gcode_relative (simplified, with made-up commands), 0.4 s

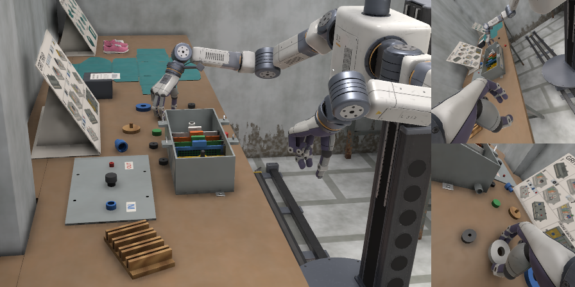R 605 -409 16, 0 0 -100, 72 69 0, 51, tips 15 11 124, 24 77 126, 6 78 126, -10 40 66, -21 40 59. L 380 481 219, 1 0 -100, -26 96 0, 35, tips 15 -22 125, 24 -71 125, 6 -72 126, -10 -40 66, -21 -39 59. Base. Camera 792 1525 752, -17 -90 -40, -98 18 3

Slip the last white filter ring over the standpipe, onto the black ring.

T1 G91 G1 X0.0 Y0.0 Z0.0 A0.0 B0.0 C0.0 S33.6
T1 M100 (thumb) 1.2 13.4 -2.1
T1 M100 (index) -1.0 -7.2 -1.2
T1 M100 (middle) 0.0 -7.2 -1.5
T1 M100 (ring) 0.1 0.2 -4.6
T1 M100 (little) 1.4 0.0 -2.7
T2 G91 G1 X0.0 Y0.0 Z0.0 A0.0 B0.0 C0.0 S34.8
